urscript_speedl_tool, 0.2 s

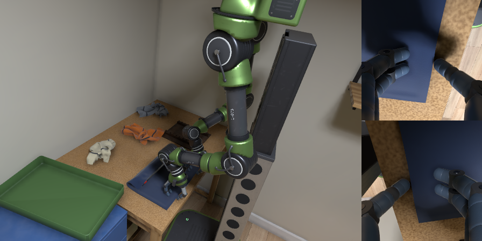R 191 920 985, -5 100 3, -87 -6 49, 32, tips 0 -24 145, 12 24 147, -12 24 147. L 84 921 802, -6 100 3, 87 6 -50, 32, tips 0 25 145, 12 -24 147, -12 -24 147. Base. Camera 939, 7 52 85, 99 -13 0

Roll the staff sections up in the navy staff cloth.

speedl(in_tool([-0.003, 0.008, 0.001, 0.00, 0.00, 0.00]), a=5) # right
rq_move(209) # right
set_thumb([0.000, 0.025, -0.001]) # right
set_index([0.000, -0.024, -0.002]) # right
set_middle([0.000, -0.027, 0.000]) # right
speedl(in_tool([0.000, -0.008, 0.002, 0.00, 0.00, 0.00]), a=5) # left
rq_move(225) # left
set_thumb([0.000, -0.019, 0.004]) # left
set_index([0.000, 0.022, 0.000]) # left
set_middle([0.000, 0.027, 0.000]) # left
set_base([0.000, 0.000, 0.00])
